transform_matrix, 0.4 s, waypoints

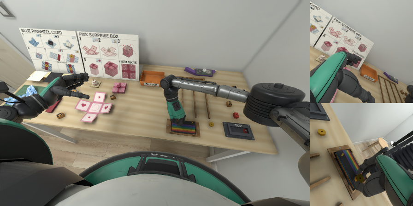R 355 -78 62, 1 0 -100, -85 -52 0, 18, tips 15 32 124, 24 64 125, 6 65 125, -10 43 56, -22 42 51. L 350 321 285, 43 -84 -34, -90 -44 -4, 96, tips 15 12 123, 21 -106 124, 4 -106 125, -13 -107 122, -28 -104 102. Base. Camera 81 8 618, 55 7 -84, 12 -99 0
right matrix: 0.521 -0.854 0.005 0.355 -0.854 -0.521 -0.004 -0.078 0.006 -0.003 -1.000 0.062; gripper: 0.018; thumb: 0.015 0.032 0.124; index: 0.024 0.064 0.125; middle: 0.006 0.065 0.125; ring: -0.010 0.043 0.056; little: -0.022 0.042 0.051
left matrix: 0.118 -0.897 0.426 0.350 -0.316 -0.441 -0.840 0.321 0.941 -0.035 -0.336 0.285; gripper: 0.096; thumb: 0.015 0.012 0.123; index: 0.021 -0.106 0.124; middle: 0.004 -0.106 0.125; ring: -0.013 -0.107 0.122; little: -0.028 -0.104 0.102
base: 0.000 0.000 0.000

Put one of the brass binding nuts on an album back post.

right matrix: 0.521 -0.853 0.006 0.355 -0.853 -0.521 -0.004 -0.080 0.007 -0.003 -1.000 0.053; gripper: 0.003; thumb: 0.016 0.050 0.118; index: 0.022 0.055 0.122; middle: 0.006 0.055 0.121; ring: -0.011 0.044 0.056; little: -0.021 0.041 0.052
left matrix: 0.118 -0.897 0.426 0.349 -0.316 -0.441 -0.840 0.321 0.941 -0.035 -0.336 0.285
base: 0.000 0.000 -0.001
